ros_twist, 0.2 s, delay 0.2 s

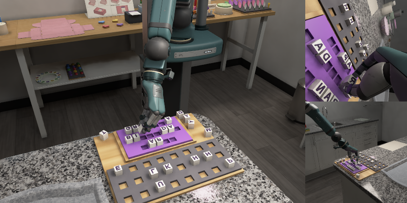R 538 -314 67, -6 -46 -89, 100 4 -8, 7, tips 16 31 124, 16 61 126, 7 43 69. Base. Camera 1143 -483 561, -80 26 -54, 31 95 0

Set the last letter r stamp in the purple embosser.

twist: {linear: {x: 0.025, y: -0.028, z: 0.015}, angular: {x: 0.11, y: 0.06, z: -0.13}}
gripper: {position: 0.000}
thumb: {thumb_x: 0.000, thumb_y: 0.000, thumb_z: 0.000}
index: {index_x: 0.000, index_y: 0.000, index_z: 0.000}
middle: {middle_x: 0.000, middle_y: 0.000, middle_z: 0.000}
cmd_vel: {linear: {x: 0.000, y: 0.000}, angular: {z: 0.00}}
